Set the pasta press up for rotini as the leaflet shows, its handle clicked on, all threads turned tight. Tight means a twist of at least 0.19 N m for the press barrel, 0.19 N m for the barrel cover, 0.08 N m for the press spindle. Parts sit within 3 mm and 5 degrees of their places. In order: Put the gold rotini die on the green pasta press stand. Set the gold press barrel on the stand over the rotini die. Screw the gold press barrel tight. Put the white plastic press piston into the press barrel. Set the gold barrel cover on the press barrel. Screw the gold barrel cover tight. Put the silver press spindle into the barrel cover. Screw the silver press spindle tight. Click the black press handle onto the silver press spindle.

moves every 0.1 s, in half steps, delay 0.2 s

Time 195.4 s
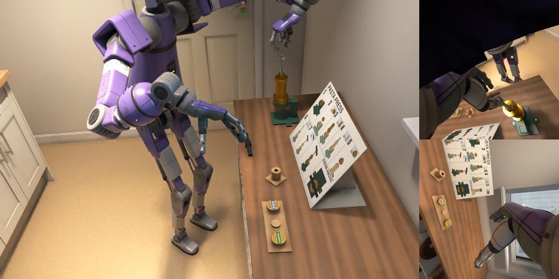C537 R492660449524572435594500535096t515488623i521606624m504606625r487607622e400661491 L556659606501600499596500529037t519479625i523427626m506428625r490459560e536615667

L460488497494464498500t498501500r500500504
L464498491496464496500
L468510487498464494500
L474522482500464494500
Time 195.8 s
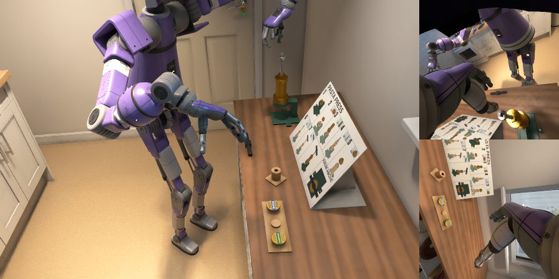C537 R492660450525572435594500535096t515488623i521606624m504606625r487607622e400661490 L547656605505600496582498557042t515482625i524425626m507425626r490460566e531616679

L480528480500464494500
L484534478500466494500
L484538474502464492500
L484540472502464492500
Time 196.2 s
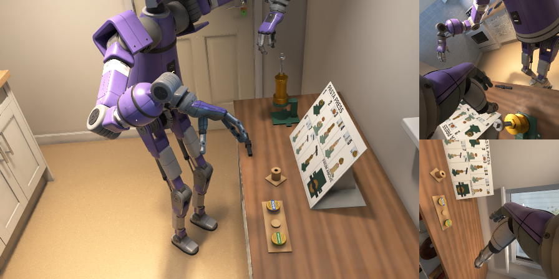C537 R492660450524572435594500535096t515488623i521606624m504606625r487607622e400661490 L543663600511599499563493577042t515482625i524425626m507425626r490460566e528619684

L486538474502464492500e496500506
L486538474502464492500e500496500
L486536474502464492500
L486538474502466492500
